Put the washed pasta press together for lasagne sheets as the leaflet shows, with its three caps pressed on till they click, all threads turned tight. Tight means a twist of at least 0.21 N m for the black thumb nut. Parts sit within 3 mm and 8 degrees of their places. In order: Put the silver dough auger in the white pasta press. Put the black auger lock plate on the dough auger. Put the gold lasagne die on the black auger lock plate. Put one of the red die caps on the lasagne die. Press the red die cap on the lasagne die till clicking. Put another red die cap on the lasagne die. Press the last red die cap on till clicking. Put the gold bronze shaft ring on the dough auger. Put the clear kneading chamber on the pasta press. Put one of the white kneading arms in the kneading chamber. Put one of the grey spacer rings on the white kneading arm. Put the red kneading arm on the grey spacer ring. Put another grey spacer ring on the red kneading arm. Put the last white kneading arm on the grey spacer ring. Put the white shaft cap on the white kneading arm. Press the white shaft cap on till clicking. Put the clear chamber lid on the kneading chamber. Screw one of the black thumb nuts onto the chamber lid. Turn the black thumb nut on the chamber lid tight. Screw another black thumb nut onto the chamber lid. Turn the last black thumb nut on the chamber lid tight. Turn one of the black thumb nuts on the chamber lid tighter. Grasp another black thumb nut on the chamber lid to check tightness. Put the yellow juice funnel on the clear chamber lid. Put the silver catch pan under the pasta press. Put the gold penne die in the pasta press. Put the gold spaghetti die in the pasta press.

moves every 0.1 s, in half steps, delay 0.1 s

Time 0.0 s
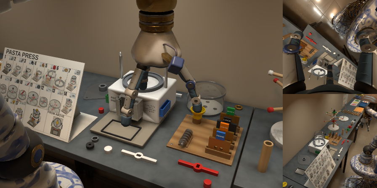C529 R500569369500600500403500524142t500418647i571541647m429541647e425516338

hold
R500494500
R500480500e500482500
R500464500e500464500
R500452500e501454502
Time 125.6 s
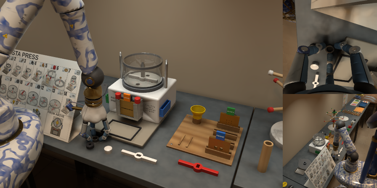C529 R450658458494600503568502573025t500480647i518510647m482511646e432517451

Rt500510495i486492493m514492494
Rt500520489i475486483m525486484
Rt500526485i469482476m531482477
Rt500525485
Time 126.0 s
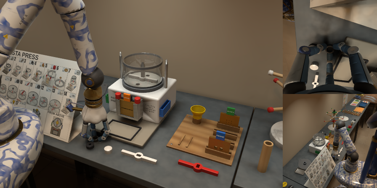C529 R450658458494600503568502573019t500483645i515508645m484509645e432517451

R500500500m531483477
R500494500
R500490500
R500486500
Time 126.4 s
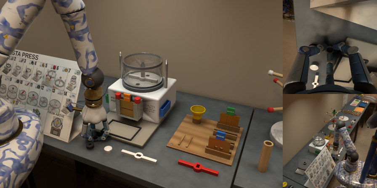C529 R450658458494600503568502573018t500483645i515508645m485509645e432517451

R502488499
Rt500525485i469482476m531481476
hold
hold
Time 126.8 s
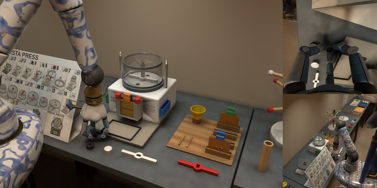C529 R450656458494600503568502573018t500483645i515508645m485509645e430515451

R500504500
R498508501
R498512501
R500510500t500519490i476486484m525486484
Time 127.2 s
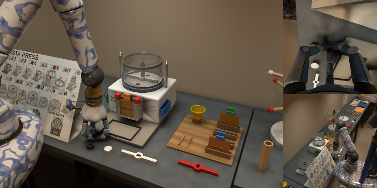C529 R450657458493600503568502573018t500483645i515508645m485509645e431516451

R500506500t500507497i491495496m509495496
Rt500499500i501500500m499500500
Rt500499500i501500500m499500500
Rt500499500i501501500m499501500
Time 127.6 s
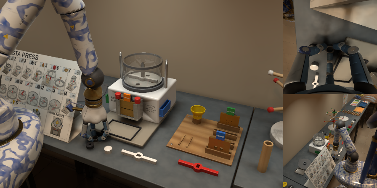C529 R450658458494600503568502573022t500481646i517509646m483509646e432517451

Rt500498500m498501500
R500498500t500497499i502502499m497502500
R502490499i502502499m497502500e488494504
R502476499m498501500e475484504
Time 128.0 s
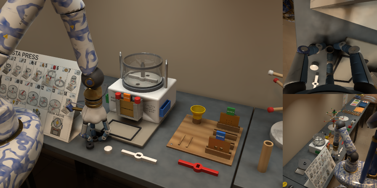C529 R450658458494600503568502573027t500478645i518510646m481511645e431516451

R502456499t500499501i502501501e457470500
R502442499t500498501i502501501m499501501
R502450499t500498501i502501501m498501501
R500468497t500498501
